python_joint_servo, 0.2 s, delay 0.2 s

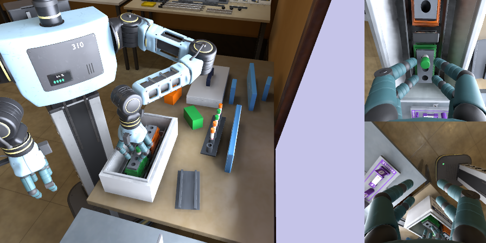R joints 85 64 -81 131 91 -94 -109, 362 -201 189, 0 0 -100, -100 6 0, 41, tips 19 -29 131, 19 29 131, -19 29 131, -19 -29 131. L joints 78 35 -92 122 -103 88 127, 350 68 108, 0 -1 -100, 77 64 0, 28, tips 19 22 131, 19 -22 131, -19 -20 130, -19 21 130. Torso joints 707. Base. Camera 878 -134 735, -60 45 -66, 60 80 0
right.servo_j([1.476, 1.114, -1.415, 2.289, 1.587, -1.648, -1.910])
right.gripper.move(0.041)
right.move_thumb(0.019, -0.029, 0.131)
right.move_index(0.019, 0.029, 0.131)
right.move_middle(-0.019, 0.029, 0.131)
right.move_ring(-0.019, -0.029, 0.131)
left.servo_j([1.369, 0.620, -1.600, 2.136, -1.790, 1.528, 2.213])
left.gripper.move(0.028)
left.move_thumb(0.019, 0.022, 0.131)
left.move_index(0.019, -0.022, 0.131)
left.move_middle(-0.019, -0.020, 0.130)
left.move_ring(-0.019, 0.021, 0.130)
torso.move(0.707)
base.move(0.000, 0.000, 0.000)

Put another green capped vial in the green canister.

left.servo_j([1.388, 0.622, -1.579, 2.148, -1.759, 1.548, 2.218])
left.gripper.move(0.029)
left.move_thumb(0.019, 0.023, 0.131)
left.move_index(0.019, -0.023, 0.131)
left.move_middle(-0.019, -0.022, 0.131)
left.move_ring(-0.019, 0.023, 0.131)
